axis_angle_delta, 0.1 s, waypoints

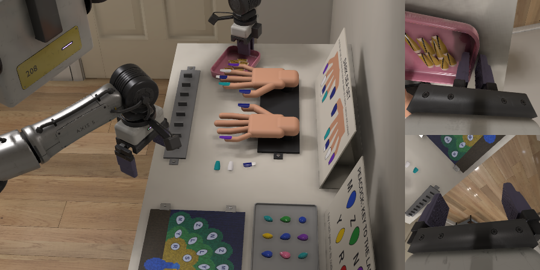R 505 -141 275, 0 0 -100, 0 -100 0, 94. L 283 576 24, 0 0 -100, -14 99 0, 14. Base. Camera 1234 -853 1232, -46 58 -67, 81 58 -6

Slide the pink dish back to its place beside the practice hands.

right position: 0.0 0.0 0.0
left position: 0.0 0.0 0.2; rotation: 0.19 0.98 0.08 0.1
base: -0.1 0.0 0.0
